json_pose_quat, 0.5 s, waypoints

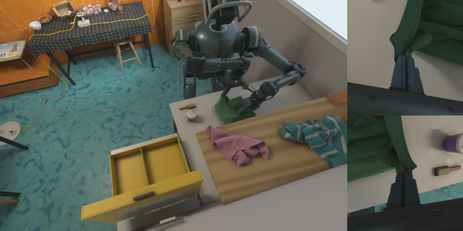R 303 53 922, 24 -29 -93, 34 -87 35, 3. L 449 114 921, 5 -36 -93, -35 87 -36, 2. Base. Camera 921 -278 1730, -50 0 -86, 4 100 -3
{"right": {"position": [0.303, 0.053, 0.922], "rotation": [0.166, 0.963, 0.193, 0.089], "gripper": 0.003}, "left": {"position": [0.449, 0.114, 0.921], "rotation": [0.006, 0.179, -0.966, 0.185], "gripper": 0.002}, "base": [0.000, 0.000, 0.000]}

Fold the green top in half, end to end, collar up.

{"right": {"position": [0.305, 0.046, 0.922], "rotation": [0.167, 0.963, 0.193, 0.089], "gripper": 0.000}, "left": {"position": [0.451, 0.107, 0.921], "rotation": [0.002, 0.178, -0.966, 0.187], "gripper": 0.000}, "base": [-0.002, 0.004, 0.005]}
